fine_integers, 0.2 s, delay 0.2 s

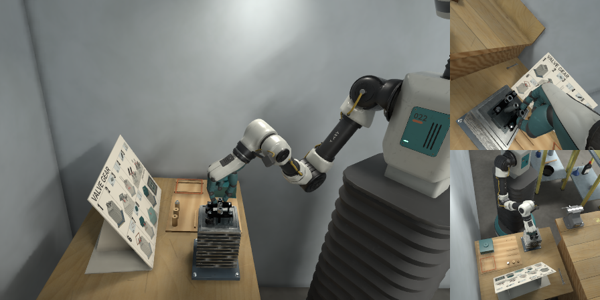R 451 -323 215, 2 -3 -100, 95 -30 3, 8, tips 15 30 124, 19 62 125, 7 45 69, -10 42 62, -22 41 56. Base. Camera 871 209 698, -56 -71 -43, -80 59 8
45137,-32325,21478,25067,18320,-100,808,1537,3036,12385,1930,6225,12513,655,4462,6950,-1023,4197,6152,-2153,4063,5618,0,0,0

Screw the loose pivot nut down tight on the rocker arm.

45135,-32349,21471,25067,18316,-112,0,1073,4342,12312,2402,4938,12341,655,4452,6860,-1028,4192,6149,-2181,4071,5544,0,1,0
